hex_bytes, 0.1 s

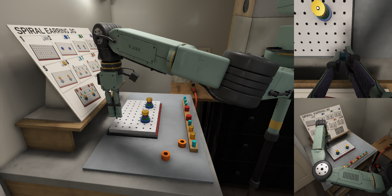R -110 255 502, 1 100 0, -14 0 -99, 9. Base. Camera 345, 0 38 92, 100 1 0

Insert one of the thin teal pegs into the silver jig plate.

7FD80484D800800800FFD800800800
